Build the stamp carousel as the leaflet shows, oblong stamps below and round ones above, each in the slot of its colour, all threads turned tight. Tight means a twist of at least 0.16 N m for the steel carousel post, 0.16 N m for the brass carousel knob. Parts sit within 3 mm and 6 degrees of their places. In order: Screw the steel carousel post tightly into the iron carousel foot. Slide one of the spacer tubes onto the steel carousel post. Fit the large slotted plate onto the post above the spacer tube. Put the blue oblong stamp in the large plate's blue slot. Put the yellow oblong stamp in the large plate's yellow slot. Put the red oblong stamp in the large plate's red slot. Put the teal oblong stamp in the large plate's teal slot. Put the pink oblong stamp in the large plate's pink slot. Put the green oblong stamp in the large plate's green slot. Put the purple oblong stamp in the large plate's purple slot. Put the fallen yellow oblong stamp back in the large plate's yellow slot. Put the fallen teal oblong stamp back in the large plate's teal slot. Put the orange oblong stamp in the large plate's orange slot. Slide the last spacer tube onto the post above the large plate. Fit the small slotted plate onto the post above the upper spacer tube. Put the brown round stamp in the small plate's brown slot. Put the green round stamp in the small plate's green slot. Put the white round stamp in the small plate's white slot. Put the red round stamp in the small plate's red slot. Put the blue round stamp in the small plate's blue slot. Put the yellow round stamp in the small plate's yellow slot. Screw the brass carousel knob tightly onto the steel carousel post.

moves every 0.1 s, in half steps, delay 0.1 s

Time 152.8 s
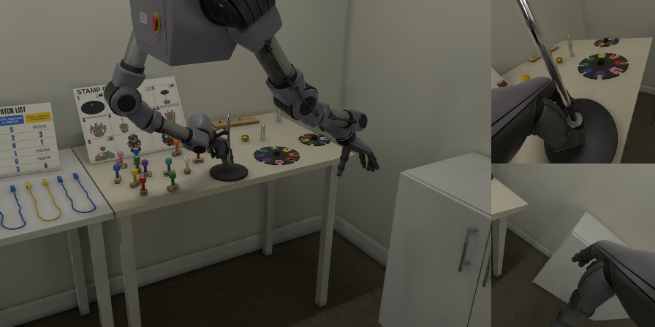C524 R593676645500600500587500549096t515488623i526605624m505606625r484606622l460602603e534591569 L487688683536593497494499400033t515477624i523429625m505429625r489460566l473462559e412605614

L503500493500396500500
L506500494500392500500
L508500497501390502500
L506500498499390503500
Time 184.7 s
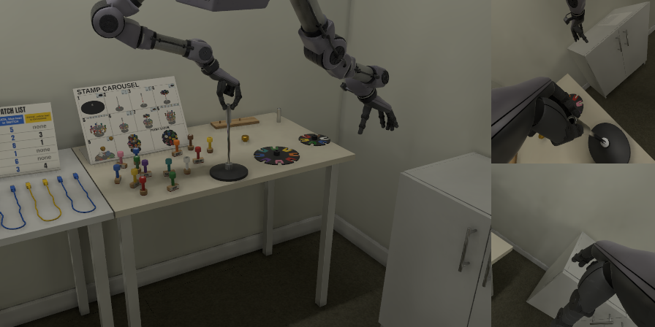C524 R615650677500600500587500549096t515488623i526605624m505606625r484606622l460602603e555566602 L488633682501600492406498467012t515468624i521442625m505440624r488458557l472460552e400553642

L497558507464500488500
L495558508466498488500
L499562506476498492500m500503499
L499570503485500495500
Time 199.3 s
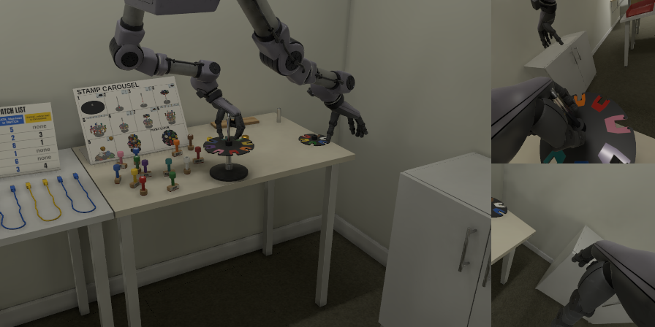C524 R585650660500600500587500549096t515488623i526605624m505606625r484606622l460602603e525566584 L487659683497597478401500516036t515479625i523428626m505428626r489460566l473462559e407579655

L453488563503518498500
L415512531506528498500
L392522495506532498500
L396516474504532495500
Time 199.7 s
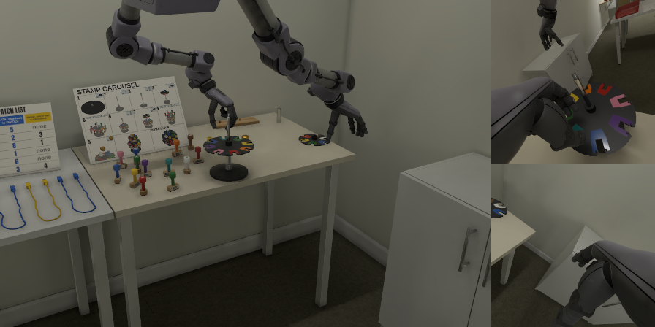C524 R585650660500600500587500549096t515488623i526605624m505606625r484606622l460602603e525566584 L477656695495598481404501529034t515478625i523429626m505428626r489460566l473462559e401573667

L395514463504534495500
L396514460506534494500
L393514459505532497500
L395514463505532497500
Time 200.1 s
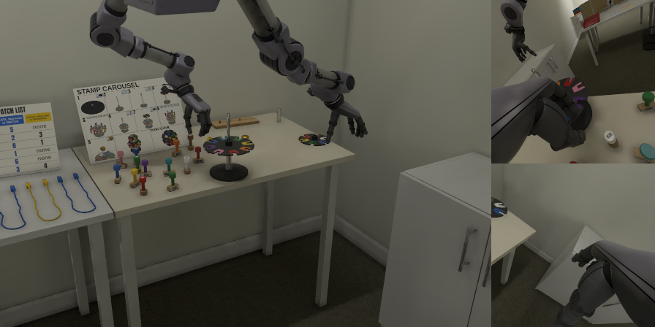C524 R585650660500600500587500549096t515488623i526605624m505606625r484606622l460602603e525566584 L455659688495599487414502551034t515478625i523429626m505428626r489460566l473462559e388564669

L395514463504532495500
L395514463504532495500
L394514461505534497500
L394514461505534497500
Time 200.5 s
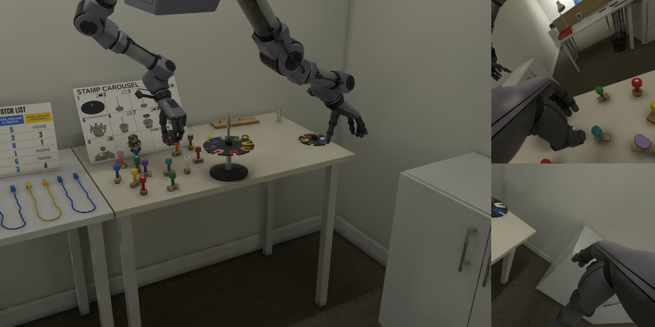C524 R585650660500600500587500549096t515488623i526605624m505606625r484606622l460602603e525566584 L432662680496600492428503570034t515478625i523429626m505428626r489460566l473462559e378555669

L394514461505532497500
L394514461505532497500
L400514462504532495500
L398516463504532495500
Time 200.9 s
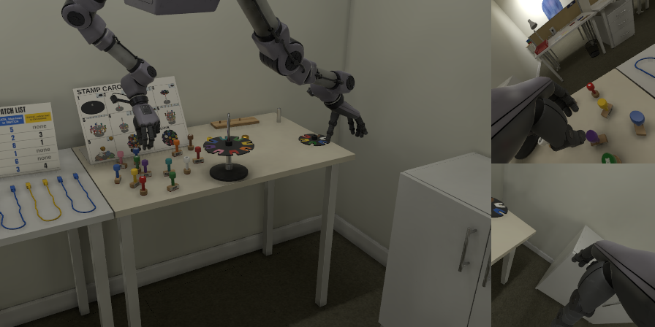C524 R584650660500600500587500549096t515488623i526605624m505606625r484606622l460602603e525566584 L410665672498600497447501585034t515478625i523429626m505428626r489460566l473462559e372549665

L416512468503526498500
L437508476502520499500
L466504488502512499500
hold
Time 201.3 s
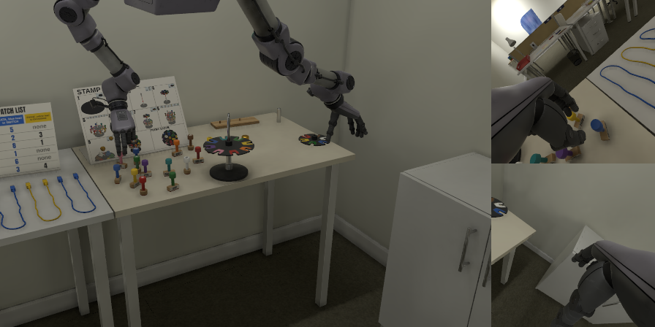C524 R585650660500600500587500549096t515488623i526605624m505606625r484606622l460602603e525566584 L392668666500600499465501594034t515478625i523429626m505428626r489460566l473462559e368547661

hold
hold
hold
hold
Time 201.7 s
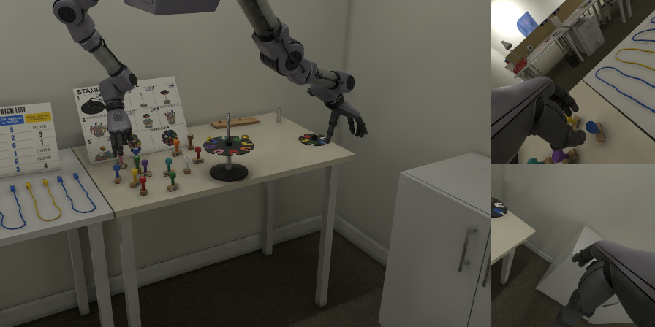C524 R585650660500600500587500549096t515488623i526605624m505606625r484606622l460602603e525566584 L390668665500600500467500594034t515478625i523429626m505428626r489460566l473462559e368547661

L503500501
hold
L501500502
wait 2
L496522498500498500500
L491542496501496502500
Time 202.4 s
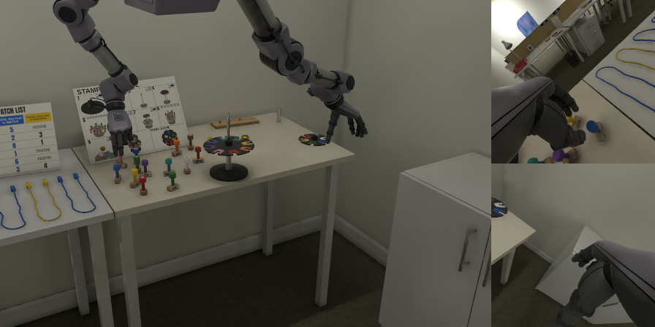C524 R585650660500600500587500549096t515488623i526605624m505606625r484606622l460602603e525566584 L390668665500600500467500594034t515478625i523429626m505428626r489460566l473462559e368547661

L490552492
L491548494500498500500
L495540496500498500500
L499530498
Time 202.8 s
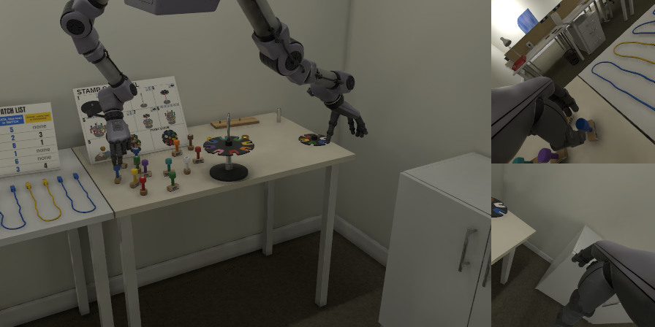C524 R585650660500600500587500549096t515488623i526605624m505606625r484606622l460602603e525566584 L388678664500600500465500594034t515478625i523429626m505428626r489460566l473462559e374556656

L500516500
hold
hold
Lt500498500i500503500m500503500
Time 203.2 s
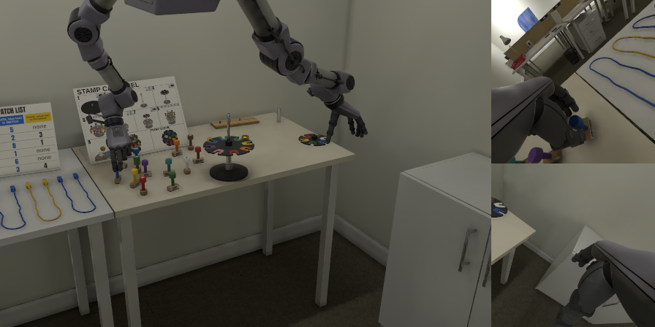C524 R585650660500600500587500549096t515488623i526605624m505606625r484606622l460602603e525566584 L388682664500600500464500593034t515478625i523429626m505428626r489460566l473462559e378561655

Lt500494500i499506500m500506500
Lm500506500
Lt500495500i499506500m500506500
Lt500495500i499506500m500506500
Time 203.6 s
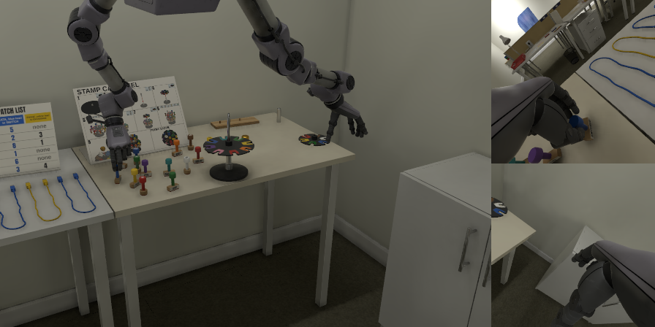C524 R585650660500600500587500549096t515488623i526605624m505606625r484606622l460602603e525566584 L388682664500600500464500593024t515473625i522434626m505434626r489460566l473462559e378560655

Lt500495500i499506500m500506500
Lt500500499i499506500m500502499
Lt500496499i500503499m500503498
Lt501491497i500504498m500504497r500500498l500500499
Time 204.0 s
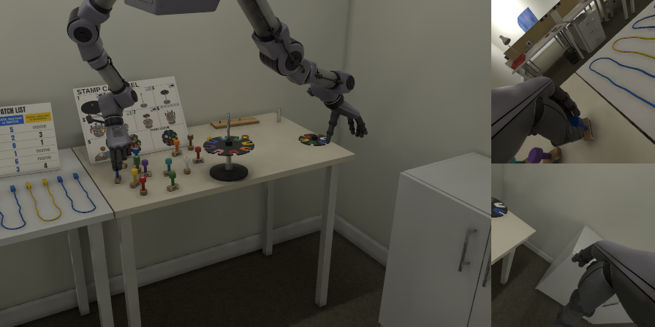C524 R585650660500600500587500549096t515488623i526605624m505606625r484606622l460602603e525566584 L388682664500600500464500593019t515473625i522439626m505438626r489460566l473462559e377560655

Lt501487497m500505498r500500497l500500497
Lt501489498m500504499
Lt501491498r500500497
Lr500500497l500500498
